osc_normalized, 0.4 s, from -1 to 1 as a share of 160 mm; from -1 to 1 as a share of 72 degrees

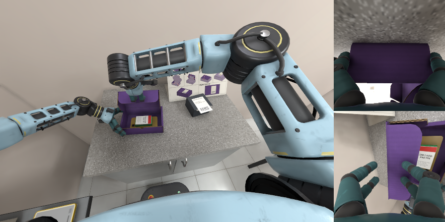R 534 51 219, 57 -6 -82, -82 9 -57, 47, tips 19 -31 131, 19 32 131, -19 32 131, -19 -31 131. L 499 155 37, -8 -76 -65, 100 -10 0, 112, tips 19 81 121, 19 -79 122, -19 -89 117, -19 94 113. Base. Camera 124 -12 571, 60 -10 -79, -16 -99 0

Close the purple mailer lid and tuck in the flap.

[-0.082, 0.010, -0.078, 0.015, 0.149, 0.000, 0.13, 0.000, 0.000, 0.000, 0.000, -0.007, 0.005, 0.000, 0.000, 0.000, 0.000, 0.000, 0.000, 0.000, 0.000, 0.000, 0.000, 0.000, 0.000, -1.00, 0.000, 0.000, 0.000, 0.000, 0.000, 0.000, 0.000, 0.000, 0.000, 0.000, 0.008, -0.003, 0.000, 0.000, 0.000]
